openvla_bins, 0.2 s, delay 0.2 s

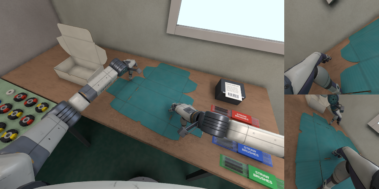R 172 125 606, -5 55 84, -37 -79 49, 96, tips 15 -15 122, 21 106 124, 4 106 125, -13 107 122, -28 104 102. L -61 -150 818, 8 39 92, -27 90 -35, 96, tips 14 10 124, 21 -106 124, 4 -106 125, -13 -107 122, -28 -104 102. Base. Head 3 50. Camera 565, 0 -64 -77

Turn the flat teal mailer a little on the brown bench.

139 123 133 128 128 128 239 128 130 128 128 128 128 128 128 128 128 128 128 128 128 128 119 139 119 128 128 128 255 128 129 128 128 128 128 128 128 128 128 128 128 128 128 128 128 128 128 128 128
